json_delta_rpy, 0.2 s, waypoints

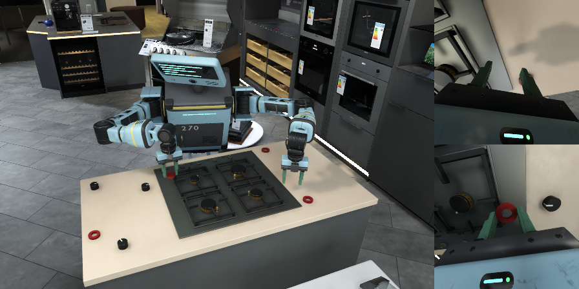R 463 -151 940, 1 0 -100, 33 -94 1, 43. L 560 394 930, 0 0 -100, 25 97 0, 60. Base. Camera 1756 -49 1812, -87 8 -49, 9 100 0

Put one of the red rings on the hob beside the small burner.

{"right": {"position": {"x": -52.2, "y": 19.3, "z": 2.2}, "rotation": {"roll": 0.1, "pitch": 0.4, "yaw": 0.0}, "grip": 0.28}, "left": {"position": {"x": 36.9, "y": 31.3, "z": -7.3}, "rotation": {"roll": 0.3, "pitch": 0.1, "yaw": -6.1}}, "base": {"forward": 0.0, "left": 0.1, "turn_left": 0.0}}
